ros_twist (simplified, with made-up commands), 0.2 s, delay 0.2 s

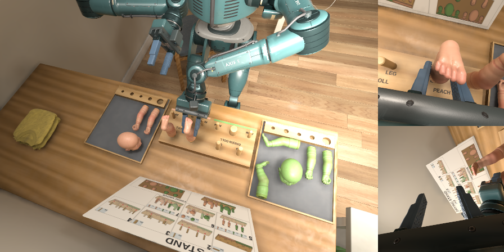R 471 -84 309, 95 -1 -31, -30 29 -91, 53. L 570 35 117, 61 0 -79, 0 -100 0, 33. Base. Camera 832 176 755, -39 -21 -90, -32 95 -8

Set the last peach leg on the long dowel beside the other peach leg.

right_twist: {linear: {x: 0.000, y: 0.000, z: 0.000}, angular: {x: 0.00, y: 0.00, z: 0.00}}
right_gripper: {position: 0.053}
left_twist: {linear: {x: 0.002, y: 0.002, z: -0.002}, angular: {x: 0.00, y: 0.00, z: 0.00}}
left_gripper: {position: 0.000}
cmd_vel: {linear: {x: 0.000, y: 0.000}, angular: {z: 0.00}}
